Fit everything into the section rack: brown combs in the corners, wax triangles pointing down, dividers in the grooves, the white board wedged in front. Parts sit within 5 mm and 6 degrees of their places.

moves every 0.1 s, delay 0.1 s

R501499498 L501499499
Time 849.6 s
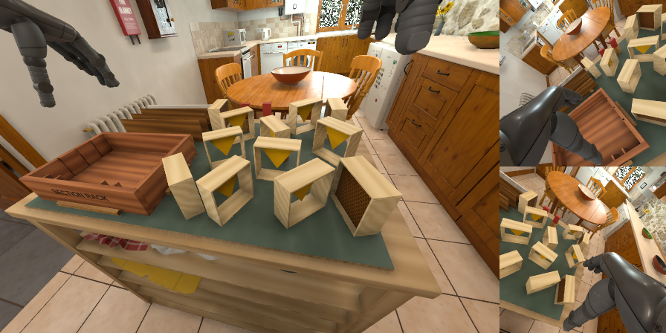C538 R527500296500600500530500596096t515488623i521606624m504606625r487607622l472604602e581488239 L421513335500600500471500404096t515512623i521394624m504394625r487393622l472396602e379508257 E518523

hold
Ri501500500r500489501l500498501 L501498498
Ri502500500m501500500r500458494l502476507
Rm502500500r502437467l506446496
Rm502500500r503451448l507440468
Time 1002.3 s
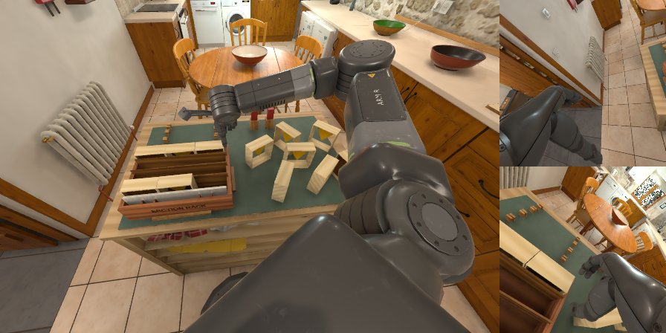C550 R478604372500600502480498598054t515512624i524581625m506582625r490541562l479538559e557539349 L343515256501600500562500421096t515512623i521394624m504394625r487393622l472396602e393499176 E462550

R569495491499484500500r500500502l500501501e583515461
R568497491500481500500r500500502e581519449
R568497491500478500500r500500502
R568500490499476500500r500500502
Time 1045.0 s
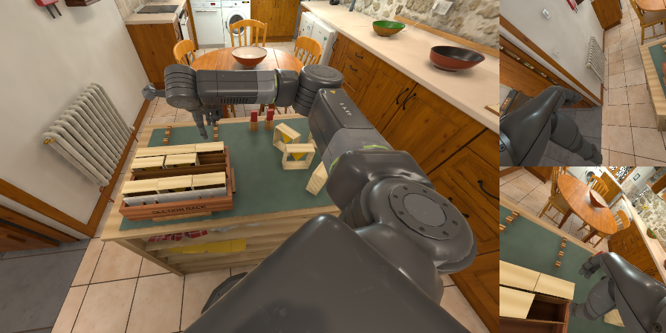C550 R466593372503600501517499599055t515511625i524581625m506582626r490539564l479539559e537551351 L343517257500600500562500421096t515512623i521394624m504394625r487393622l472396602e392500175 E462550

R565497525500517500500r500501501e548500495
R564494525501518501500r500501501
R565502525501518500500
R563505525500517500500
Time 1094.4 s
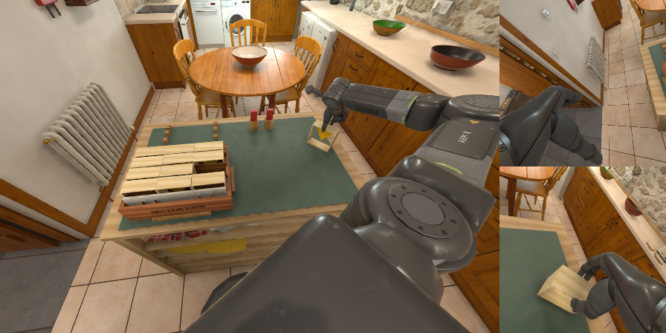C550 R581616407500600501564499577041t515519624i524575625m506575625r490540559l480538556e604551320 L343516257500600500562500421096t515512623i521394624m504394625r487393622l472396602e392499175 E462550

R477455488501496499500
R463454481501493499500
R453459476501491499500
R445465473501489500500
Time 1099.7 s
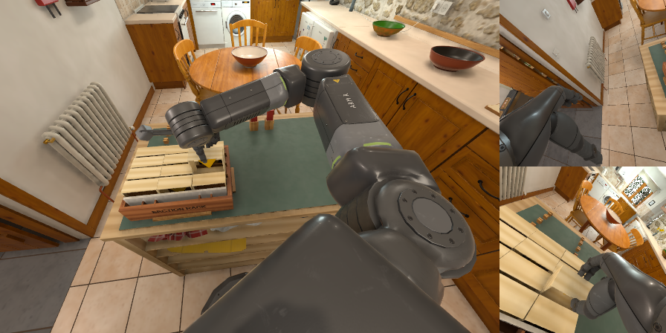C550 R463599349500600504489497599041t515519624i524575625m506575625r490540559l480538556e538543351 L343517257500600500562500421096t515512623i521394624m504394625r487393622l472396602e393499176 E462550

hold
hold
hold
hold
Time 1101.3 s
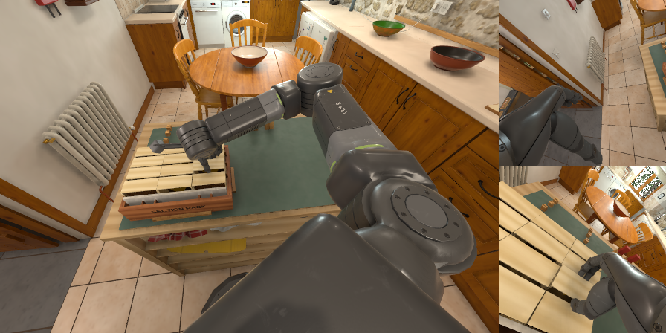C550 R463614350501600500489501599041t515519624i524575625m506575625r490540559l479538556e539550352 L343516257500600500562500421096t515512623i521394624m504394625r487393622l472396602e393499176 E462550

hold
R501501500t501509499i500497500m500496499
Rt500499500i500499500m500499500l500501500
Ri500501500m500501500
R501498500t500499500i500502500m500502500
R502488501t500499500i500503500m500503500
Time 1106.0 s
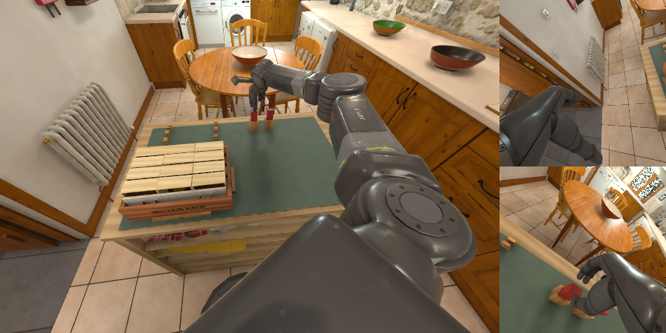C550 R503616438501600500486500599029t515525625i524569625m506569626r490540566l478539560e552555350 L343516257500600500562500421096t515512623i521394624m504394625r487393622l472396602e393499175 E462550

R501519499
R501514499e496503500
R501509499
R501503499
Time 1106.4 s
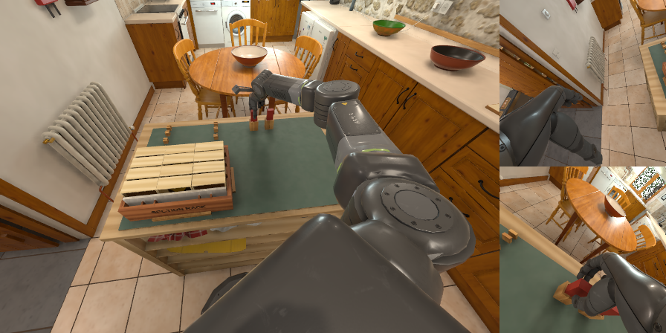C550 R503625438500600500485500599029t515525625i524569625m506569626r490540566l478539560e551558350 L343516257500600500562500421096t515512623i521394624m504394625r487393622l472396602e393499175 E462550

R500501499
hold
hold
hold
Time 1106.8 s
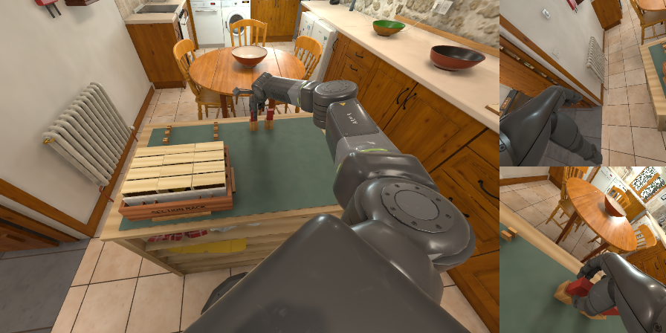C550 R503626438500600500485500599029t515525625i524569625m506569626r490540566l478539560e550559350 L343516257500600500562500421096t515512623i521394624m504394625r487393622l472396602e393499175 E462550

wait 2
R501498498
hold
R502498499
hold
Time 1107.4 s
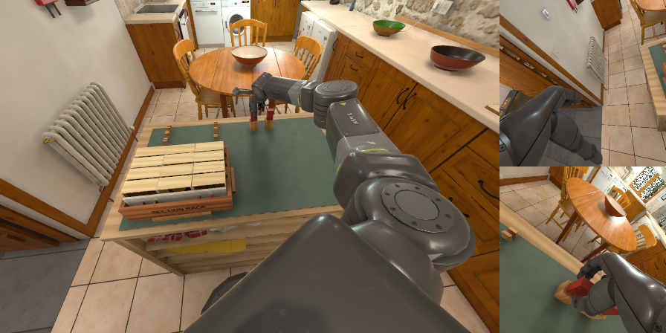C550 R503626438500600500485500599029t515525625i524569625m506569626r490540566l478539560e551558350 L343516257500600500562500421096t515512623i521394624m504394625r487393622l472396602e393499175 E462550

hold
R500499499
Rt500506500i500496500m500494500
hold
Rt500506500i500495500m500494500
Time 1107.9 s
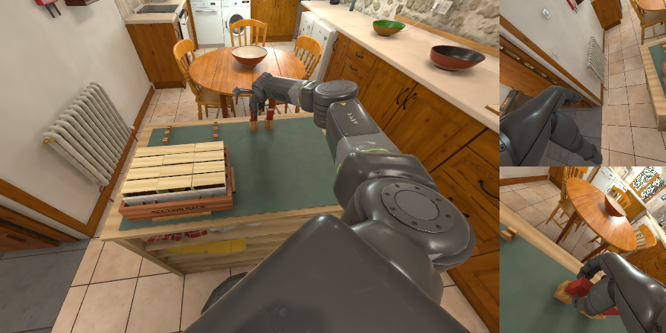C550 R503626438500600500485500599027t515526625i524568625m506567626r490540566l478539560e551559350 L343516257500600500562500421096t515512623i521394624m504394625r487393622l472396602e393499175 E462550

Rt500505500i500495500m500494500
Rt500505500i500495500m500494500
Rt500500499i500495500m500499499
Rt500504499i500499500m500497499
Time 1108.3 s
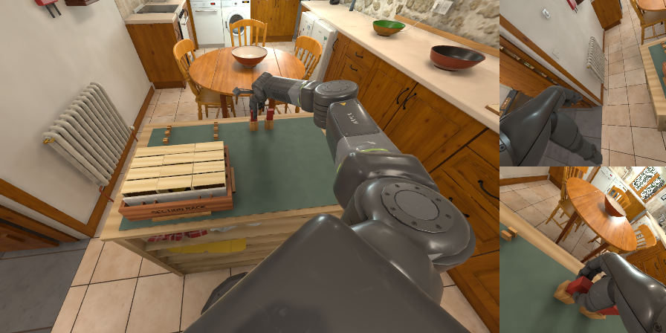C550 R503625438500600500485500599015t515531625i524562625m506561626r490540566l478539560e551559350 L343516257500600500562500421096t515512623i521394624m504394625r487393622l472396602e393499175 E462550

Rt501517495i499495498m499492497r500500499l500500498
Rt503530489i498489496m499486494r500500497l501500497
Rt504537483i497483493m499482491
Rt504535483m499482490r500500497l501501497
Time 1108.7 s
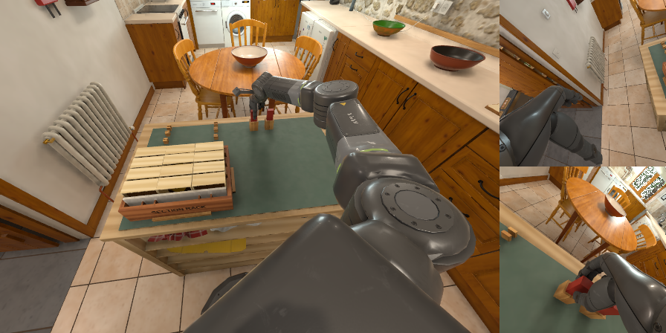C550 R503626438500600500485500599013t515533625i524561625m506560626r490540565l479539558e551559350 L343516257500600500562500421096t515512623i521394624m504394625r487393622l472396602e393499175 E462550

Rm499481490r500500497
Rl500500498
Rr500500497l500500498
hold
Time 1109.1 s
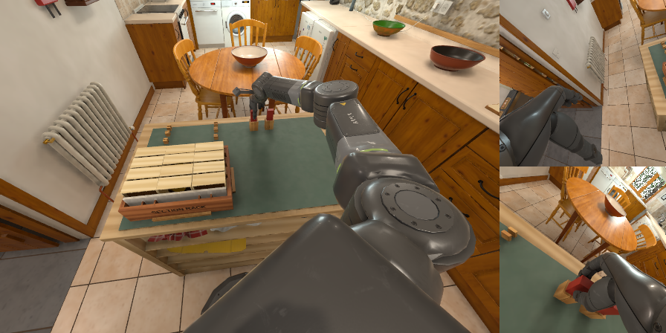C550 R503626438500600500485500599012t516533624i523560625m511560626r491540561l479540555e551559350 L343516257500600500562500421096t515512623i521394624m504394625r487393622l472396602e393499175 E462550

Rr500500498l502498502
Rm495486494
Rl502498503
Rl502498503
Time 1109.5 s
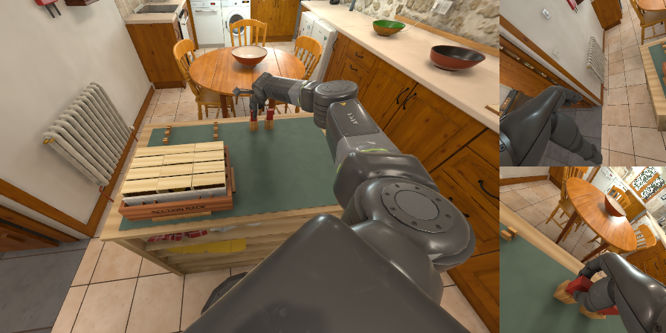C550 R503626438500600500485500599012t516533624i523560625m509560626r491540559l480538555e551559350 L343516257500600500562500421096t515512623i521394624m504394625r487393622l472396602e393499175 E462550

Rm498485493
Rt504534484l502498503
hold
hold
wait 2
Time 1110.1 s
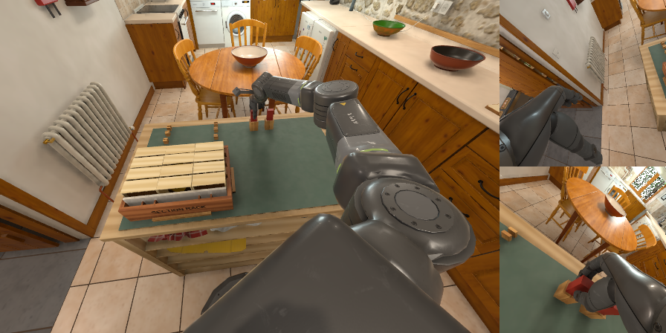C550 R503626438500600500485500599012t515534624i523561625m508561626r491540559l482535560e551559350 L343516257500600500562500421096t515512623i521394624m504394625r487393622l472396602e393499175 E462550

R500487499
R500474499
R501455499
R500445497
R494439490
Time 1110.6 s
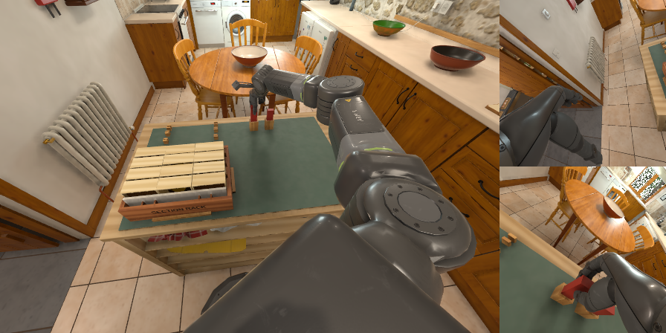C550 R503617438500600500485500599012t515534624i523561625m508561626r491540559l482535560e553555350 L343516257500600500562500421096t515512623i521394624m504394625r487393622l472396602e393499175 E462550

R487443480e511474498 Le500500500
R476456465499500501500e513478496
R467470452499500502500e513485496
R461482443499500502500e509491497
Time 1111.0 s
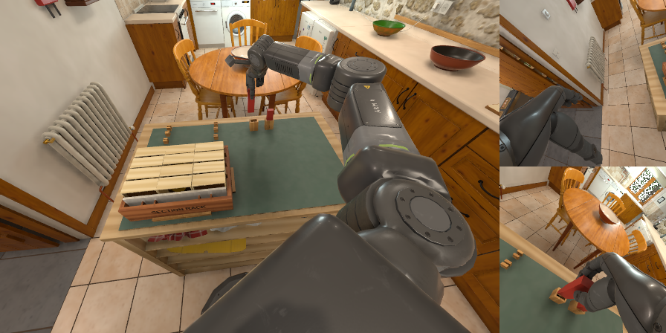C550 R496594428499600500485500599012t515534624i523561625m508561626r491540559l482535560e559544349 L343516257500600500562500421096t515512623i521394624m504394625r487393622l472396602e393499175 E462550

R460486442499500502500e502493499
R459490441499500502500e497493500
R458492442499500502500e489493502
R458494441499500502500e484494503
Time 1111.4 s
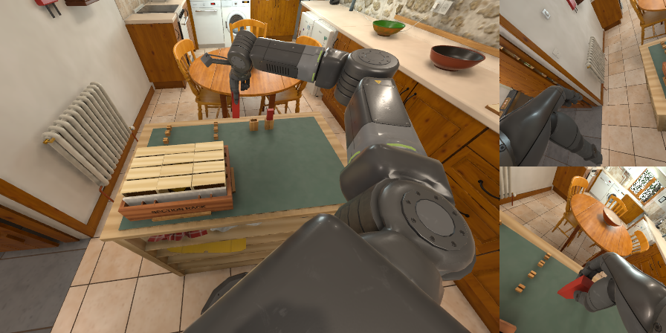C550 R483589408496600500485500599012t515534624i523561625m508561626r491540559l482535560e560542349 L343516257500600500562500421096t515512623i521394624m504394625r487393622l472396602e393499175 E462550

R459496442499500502500e478496504
R459495441499500503500e473495504
R460497442e470492503
R460497442499500502500
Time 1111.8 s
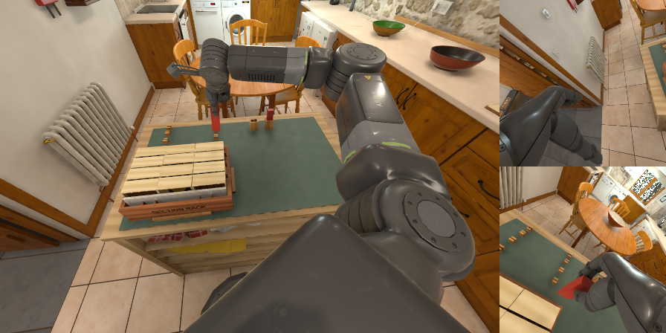C550 R466587385493600499486500599012t515534624i523561625m508561626r491540559l482535560e552540350 L343517257500600500562500421096t515512623i521394624m504394625r487393622l472396602e393499175 E462550

R460498442499500502500
R459498442499500503500
R460500442e452497497
R460501441500500502500e448494493
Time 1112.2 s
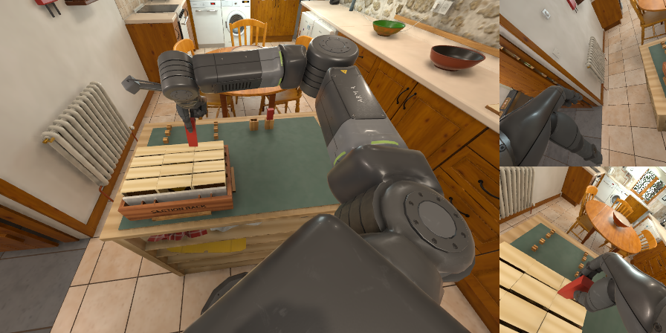C550 R449586362490599499486500599012t515534624i523561625m508561626r491540559l482535560e536537350 L343516257500600500562500421096t515512623i521394624m504394625r487393622l472396602e393499176 E462550

R460502442500501502500e445495489
R460504442499501503500e444499485
R461506444499500503500
R464511447
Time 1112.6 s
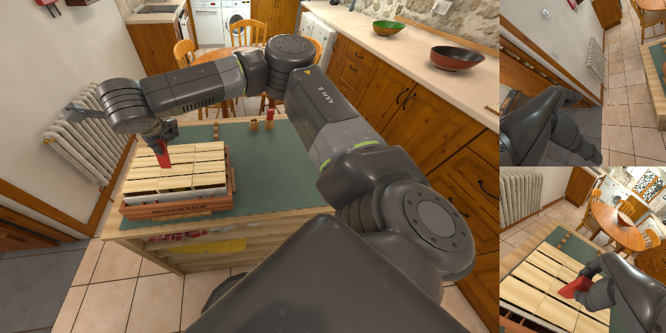C550 R433588338487599499487500599012t515534624i523561625m508561626r491540559l482535560e515536346 L343517257500600500562500421096t515512623i521394624m504394625r487393622l472396602e393499176 E462550

R470517455500500502500
R483524473
R494526490e487513494
R501518500
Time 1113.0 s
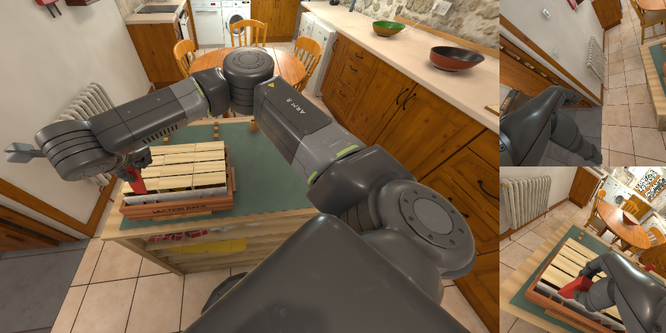C550 R420594321485599498487500599012t515534624i523561625m508561626r491540559l482535560e498541339 L343517257500600500562500421096t515512623i521394624m504394625r487393622l472396602e394499176 E462550

hold
R503500500
hold
R501499499
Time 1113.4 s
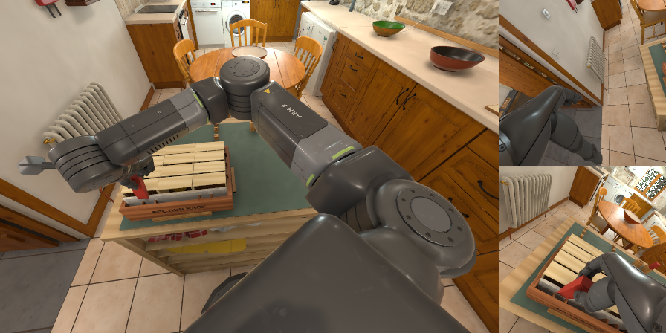C550 R420600320484599498487500599012t515534624i523561625m508561626r491540559l482535560e497543339 L343517257500600500562500421096t515512623i521394624m504394625r487393622l472396602e393499175 E462550

R501502499501500500500
R502509498504501500500
R502513497505501500500
R502513498
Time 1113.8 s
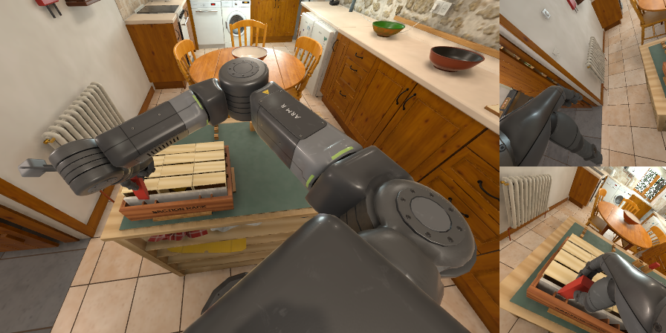C550 R420601320485599500487498599012t515534624i523561625m508561626r491540559l482535560e496544339 L343517257500600500562500421096t515512623i521394624m504394625r487393622l472396602e393499176 E462550

R502509500
R502507500
R502505500
R503503500
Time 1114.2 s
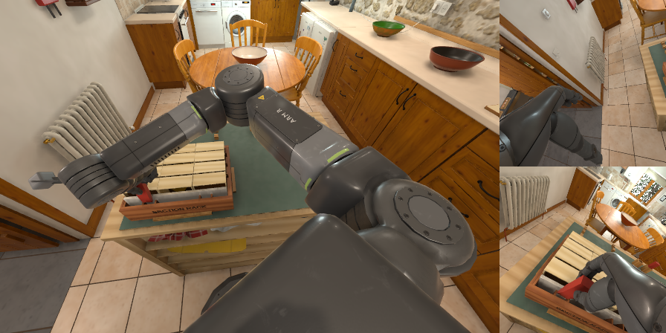C550 R420606320485599503488495599012t515534624i523561625m508561626r491540559l482535560e495547338 L343517257500600500562500421096t515512623i521394624m504394625r487393622l472396602e393499176 E462550

R504501500
R505500500
R505501501
R503502501
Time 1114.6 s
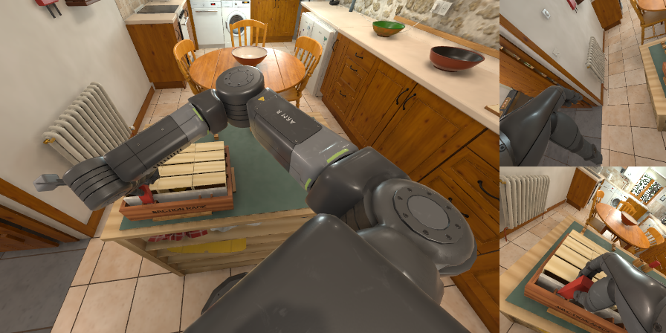C550 R421607320485599503488495599012t515534624i523561625m508561626r491540559l482535560e495547338 L343517257500600500562500421096t515512623i521394624m504394625r487393622l472396602e393499176 E462550

R499504500500500498500
R495505499501500494500
R492508499501500491500
R490511499501500490500
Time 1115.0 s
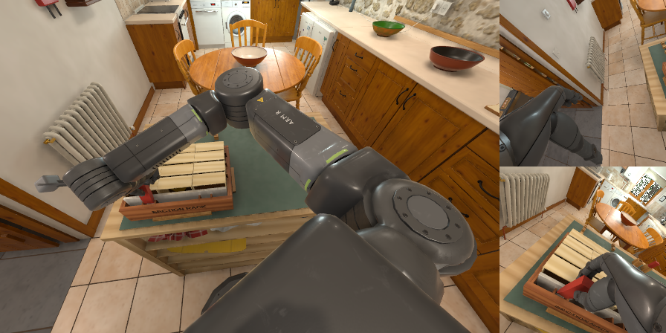C550 R420608320489599504488495599012t515534624i523561625m508561626r491540559l482535560e492547336 L343517257500600500562500421096t515512623i521394624m504394625r487393622l472396602e393499176 E462550

R492514500501500491500
R496515501500500493500e487505490
R500515501e494504495
R501514501
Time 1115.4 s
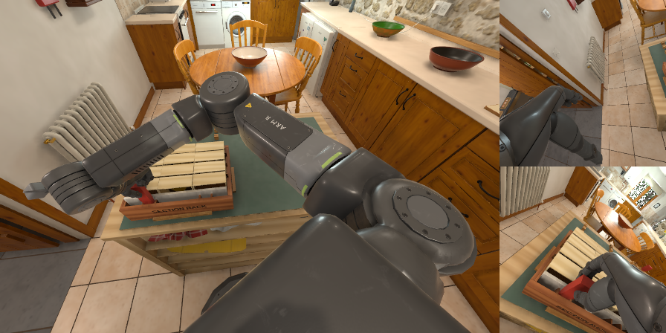C550 R417610320499600505487495599012t515534624i523561625m508561626r491540559l482535560e488548333 L343517257500600500562500421096t515512623i521394624m504394625r487393622l472396602e393499176 E462550

R502512500
R502510500500500499500
hold
hold
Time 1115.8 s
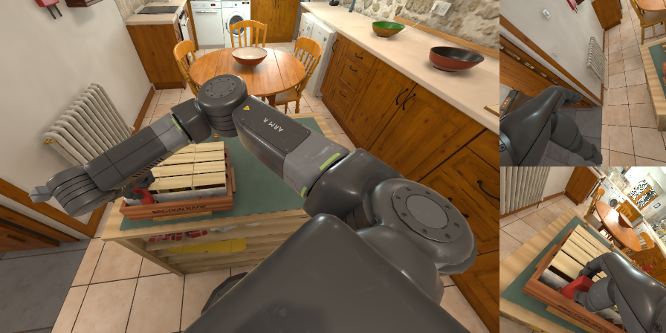C550 R417613320499600505487495599012t515534624i523561625m508561626r491540559l482535560e487549333 L343517257500600500562500421096t515512623i521394624m504394625r487393622l472396602e393499176 E462550

hold
R502507500t503526489i498487495m498488495l500500501
Rt501509498i499496499m499496499
Rt500499500i500501500m500501500l501500500
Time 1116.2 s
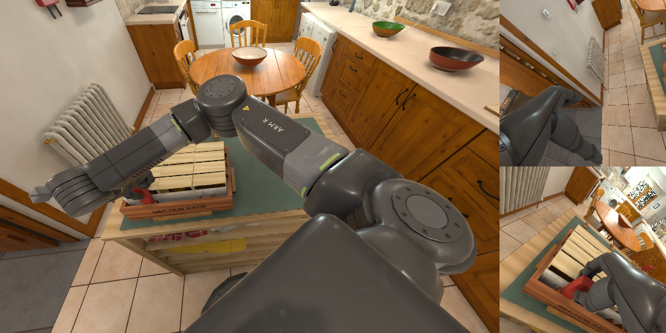C550 R417613320500600505487495599012t515534624i523561625m507561626r491540559l481535560e487549333 L343517257500600500562500421096t515512623i521394624m504394625r487393622l472396602e393499176 E462550

R502504500t500499500i500501500l501500500
R501493500t500499500i500501500m501501500
R501481500t500498500i500502500m500502500
R501470500t500495499i500505499m500506499r500500501l500501500
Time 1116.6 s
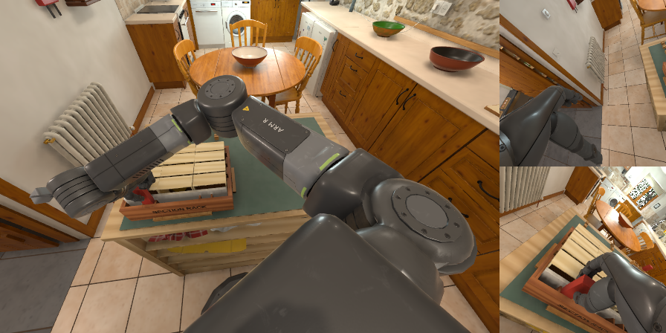C550 R418613320500600505487495599017t515531625i523563625m508563627r491540559l481535560e488549332 L343517257500600500562500421096t515512623i521394624m504394625r487393622l472396602e393499175 E462550

R502466499t500494499i501505500m499505499r500500502l499502499
R500469498t500497500i501502500m499502499r499501504l499503500
R498478498r499501504l499503500e497487496
R498488498r500500504l500501500e498491497
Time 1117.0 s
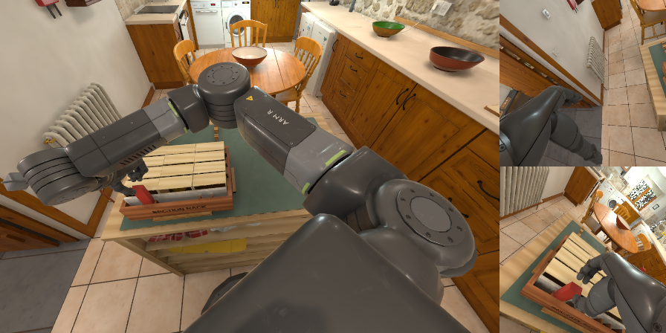C550 R417600320500600505487495599026t514526624i524567625m507567625r490541562l479538560e488542332 L343517257500600500562500421096t515512623i521394624m504394625r487393622l472396602e393499176 E462550

Rr500499503l500501500
Rr500500502l500501500
hold
Rr500500501
hold
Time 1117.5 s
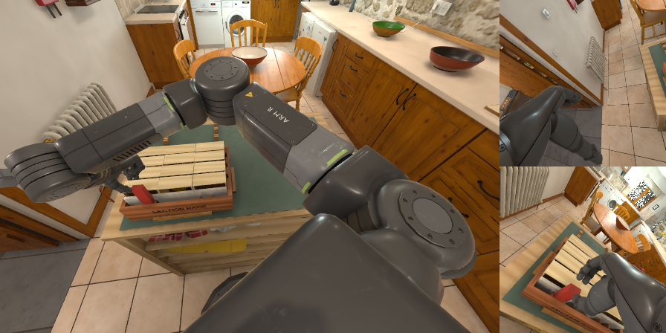C550 R417599319500600505487495599026t515526624i524567625m507567625r490540566l479539560e488541332 L343517257500600500562500421096t515512623i521394624m504394625r487393622l472396602e393499176 E462550

hold
R502500501
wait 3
R501501500t500503500i500498500m500497500
R501502500t500505500i500496500m500495500
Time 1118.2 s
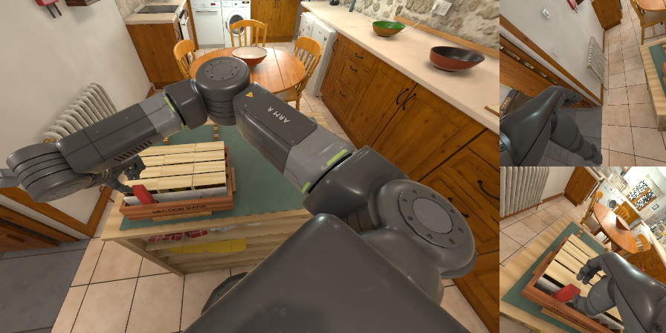C550 R417599320500600505487495599026t515526624i524567625m507567625r490540566l479539560e488541332 L343517257500600500562500421096t515512623i521394624m504394625r487393622l472396602e393499176 E462550

R501503500i500496500m500495500
R501503500t500504500i500496500m500495500
R502503500t500504500i500496500m500495500
R502502500t500504500i500496500m500495500
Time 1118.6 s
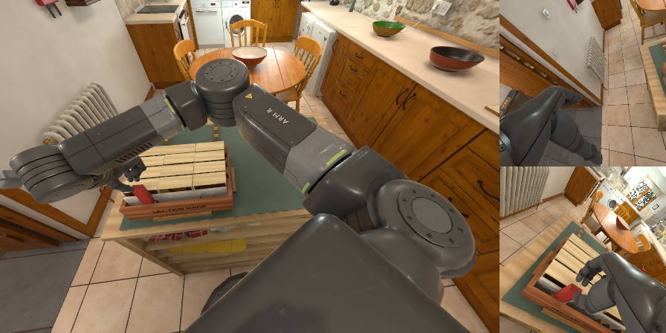C550 R417601320500600505487495599016t515531624i524562625m507561625r490540566l479539560e488542332 L343517257500600500562500421096t515512623i521394624m504394625r487393622l472396602e393499176 E462550

R502502500t500504500i500495500m500495500
R501503500t500504500i500495500m500495500
R501505500t500504500i500495500m500494500
R502507500t500505500i500495500
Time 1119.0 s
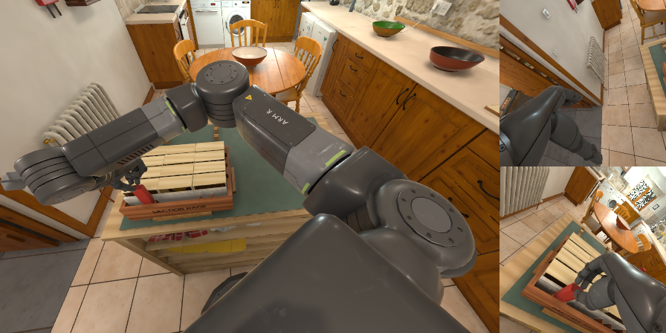C550 R417602320500600505487495599003t515537624i524556625m507554626r490540566l479539560e488543332 L343517257500600500562500421096t515512623i521394624m504394625r487393622l472396602e393499176 E462550

R502510500t500505500i500495500
R502515499t500502500i500499500
R503521500t501508497i499498499m499497499r500500499l500500499
R503524501t502515494i498495497m499494497r500500497l500500497
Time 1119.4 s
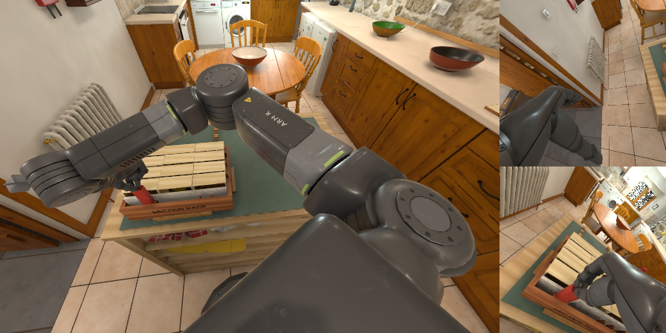C550 R416605320499600506487494599000t515539625i524552626m507550625r490540566l479539560e487545332 L343517257500600500562500421096t515512623i521394624m504394625r487393622l472396602e393499176 E462550

R504524501t502520491i498492496m499492495l501500497
R504524501r500500497e498511499
R503523501r500500497l501501497e499508499
R503523501m499494497r500500497
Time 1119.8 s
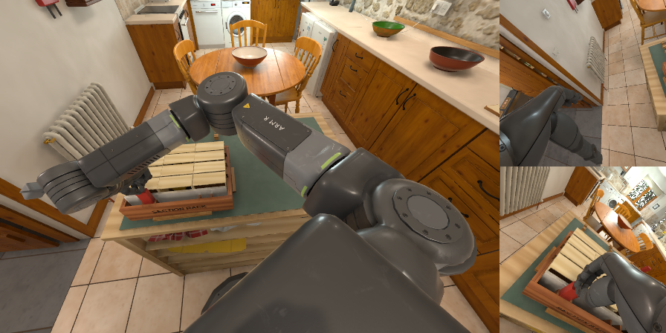C550 R417611320499600506487494599000t515542623i523549624m506548623r490540562l479539556e487548332 L343516257500600500562500421096t515512623i521394624m504394625r487393622l472396602e393499176 E462550

R503520501r500500497l500500498
R503518502r500500497l500500498
R503514501l500500498
Rr500501498l500501498
